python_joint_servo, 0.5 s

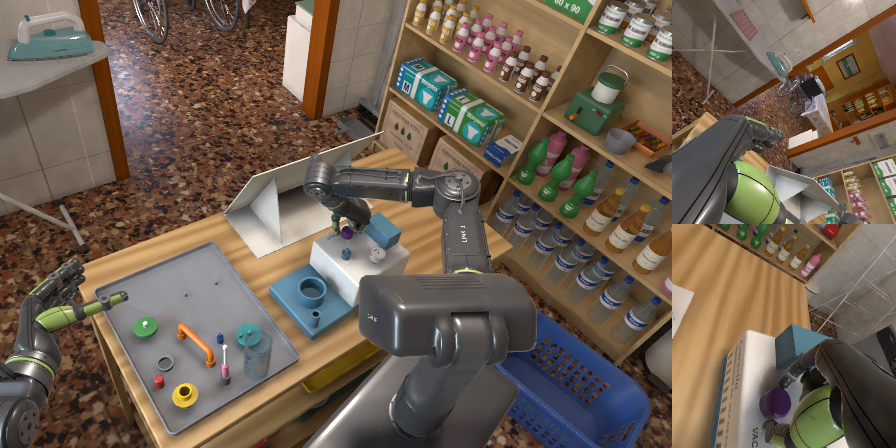R joints 99 58 -110 89 78 -111 152, 441 -447 149, 0 -1 -100, -54 -84 1, 23, tips 16 20 124, 16 73 126, 7 45 64, -10 42 57, -22 41 51. L joints 43 58 -16 117 93 -47 92, 483 161 432, 7 -100 0, -97 -7 25, 96, tips 15 12 123, 21 -106 124, 4 -106 125, -13 -107 122, -28 -104 102. Torso joints 476. Base. Camera -7 330 1060, 38 -60 -71, -75 -65 15
right.servo_j([1.720, 1.005, -1.912, 1.560, 1.353, -1.937, 2.656])
right.gripper.move(0.023)
right.move_thumb(0.016, 0.020, 0.124)
right.move_index(0.016, 0.073, 0.126)
right.move_middle(0.007, 0.045, 0.064)
right.move_ring(-0.010, 0.042, 0.057)
right.move_little(-0.022, 0.041, 0.051)
left.servo_j([0.744, 1.016, -0.272, 2.050, 1.630, -0.818, 1.600])
left.gripper.move(0.096)
left.move_thumb(0.015, 0.012, 0.123)
left.move_index(0.021, -0.106, 0.124)
left.move_middle(0.004, -0.106, 0.125)
left.move_ring(-0.013, -0.107, 0.122)
left.move_little(-0.028, -0.104, 0.102)
torso.move(0.476)
base.move(0.000, 0.000, 0.000)

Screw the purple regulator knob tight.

right.servo_j([1.818, 1.005, -2.002, 1.587, 1.375, -1.916, 2.614])
right.gripper.move(0.026)
right.move_thumb(0.016, 0.018, 0.124)
right.move_index(0.015, 0.075, 0.126)
right.move_middle(0.007, 0.044, 0.073)
right.move_ring(-0.010, 0.040, 0.063)
right.move_little(-0.021, 0.039, 0.058)
